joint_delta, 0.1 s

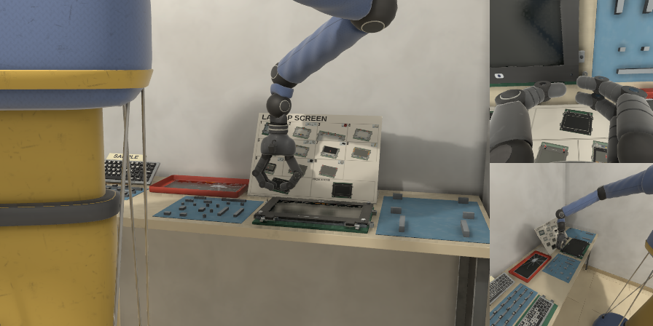R joints 54 68 -79 92 -66 -14 48, 635 -586 37, 0 1 -100, 47 88 1, 15, tips 0 -20 159, 15 17 160, -15 18 160. Torso joints 916. Base. Camera -1107 -268 442, 98 -12 -18, -12 -99 0

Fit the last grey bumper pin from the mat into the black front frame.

R501499499498500501490511t500493500i500508500m500508500 B500500500
